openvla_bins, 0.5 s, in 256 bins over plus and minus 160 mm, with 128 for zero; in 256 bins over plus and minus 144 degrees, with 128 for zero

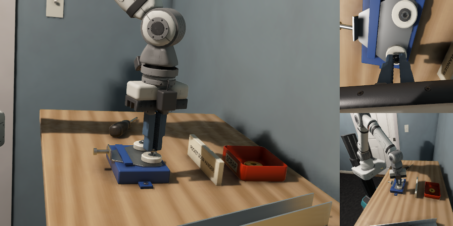R -33 60 902, -10 97 24, 85 -5 53, 10. Base. Camera 344, 10 -97 -24

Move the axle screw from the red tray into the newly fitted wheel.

127 132 129 128 128 128 16 128 128 128
